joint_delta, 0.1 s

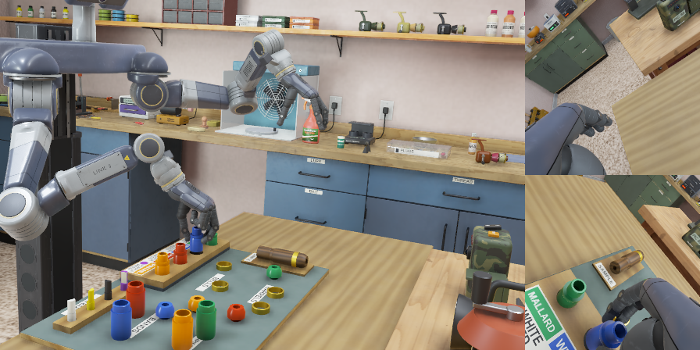R joints 43 44 -72 108 37 -80 16, 479 -89 74, -1 0 -100, 87 50 0, 23, tips 15 26 124, 24 65 125, 6 64 126, -10 43 56, -22 42 51. L joints 48 91 -56 88 63 -98 40, 560 275 316, -1 0 -100, -99 -17 1, 96, tips 15 12 123, 21 -106 124, 4 -106 125, -13 -107 122, -28 -104 102. Torso joints 542. Base. Camera 1200 -1142 511, -46 86 -22, 88 48 6

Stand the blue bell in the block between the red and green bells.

R501494494497493506498485t502523493i498489496m500488496r500500500l500500500 B500500500
